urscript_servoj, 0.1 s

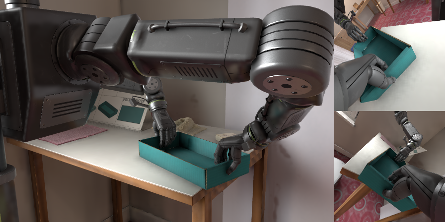R joints 48 93 -79 111 -37 41 88, 364 -325 777, 8 22 -97, 33 91 24, 18, tips 13 27 103, 18 58 106, 3 58 106, -10 57 103, -22 56 92. L joints 77 14 -94 77 106 -64 -62, 473 -48 765, 6 12 -99, 47 87 14, 3, tips 14 -31 104, 16 -47 103, 3 -46 103, -11 -45 101, -23 -48 91. Torso joints 619. Base. Camera -332 -597 1082, 82 53 -20, 54 -84 -1
servoj([0.8328, 1.6228, -1.3750, 1.9364, -0.6523, 0.7170, 1.5371]) # right
rq_move(199) # right
set_thumb([0.013, 0.027, 0.103]) # right
set_index([0.018, 0.058, 0.106]) # right
set_middle([0.003, 0.058, 0.106]) # right
set_ring([-0.010, 0.057, 0.103]) # right
set_little([-0.022, 0.056, 0.092]) # right
servoj([1.3497, 0.2427, -1.6486, 1.3369, 1.8443, -1.1210, -1.0902]) # left
rq_move(245) # left
set_thumb([0.014, -0.031, 0.104]) # left
set_index([0.016, -0.047, 0.103]) # left
set_middle([0.003, -0.046, 0.103]) # left
set_ring([-0.011, -0.045, 0.101]) # left
set_little([-0.023, -0.048, 0.091]) # left
set_torso([0.619])
set_base([0.000, 0.000, 0.0000])

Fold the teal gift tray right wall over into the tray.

servoj([0.8367, 1.6023, -1.3398, 1.9747, -0.8663, 0.7106, 1.7533]) # right
set_thumb([0.013, 0.028, 0.103]) # right
set_index([0.018, 0.060, 0.106]) # right
set_middle([0.003, 0.060, 0.106]) # right
set_ring([-0.010, 0.060, 0.103]) # right
set_little([-0.022, 0.059, 0.092]) # right
servoj([1.3441, 0.2425, -1.6496, 1.3298, 1.8450, -1.1210, -1.0986]) # left
rq_move(255) # left
set_thumb([0.017, -0.062, 0.087]) # left
set_index([0.017, -0.027, 0.092]) # left
set_middle([0.004, -0.037, 0.098]) # left
set_ring([-0.010, -0.045, 0.101]) # left
set_little([-0.023, -0.047, 0.091]) # left
set_base([0.000, 0.000, 0.0001])
